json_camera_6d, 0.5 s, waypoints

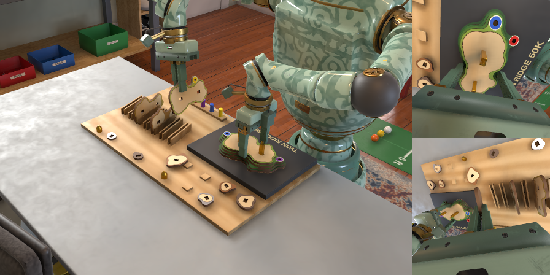R -68 -133 1220, 8 95 32, -76 -15 63, 5. L 124 20 1214, -3 83 55, 67 -39 62, 78. Base. Camera 755, 3 -83 -56
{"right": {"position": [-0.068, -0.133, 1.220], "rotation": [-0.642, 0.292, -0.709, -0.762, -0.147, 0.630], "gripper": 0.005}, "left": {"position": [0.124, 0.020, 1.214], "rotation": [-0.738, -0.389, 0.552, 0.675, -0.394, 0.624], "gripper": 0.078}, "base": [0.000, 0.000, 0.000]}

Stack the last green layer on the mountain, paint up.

{"right": {"position": [-0.052, -0.152, 1.216], "rotation": [-0.760, 0.258, -0.596, -0.604, 0.058, 0.795], "gripper": 0.000}, "left": {"position": [0.117, -0.042, 1.178], "rotation": [-0.807, -0.374, 0.458, 0.590, -0.481, 0.648], "gripper": 0.078}, "base": [0.000, 0.000, 0.000]}
